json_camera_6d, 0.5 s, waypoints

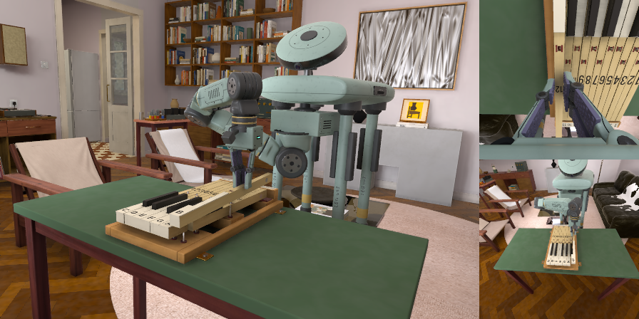R 11 57 906, -1 98 22, -84 -12 52, 14. Base. Camera 1229, 4 -98 -18
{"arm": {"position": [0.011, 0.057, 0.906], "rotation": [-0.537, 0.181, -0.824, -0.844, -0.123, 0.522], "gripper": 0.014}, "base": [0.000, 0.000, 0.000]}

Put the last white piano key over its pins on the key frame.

{"arm": {"position": [0.009, 0.073, 0.912], "rotation": [-0.537, 0.181, -0.824, -0.844, -0.122, 0.523], "gripper": 0.000}, "base": [0.000, 0.000, 0.000]}
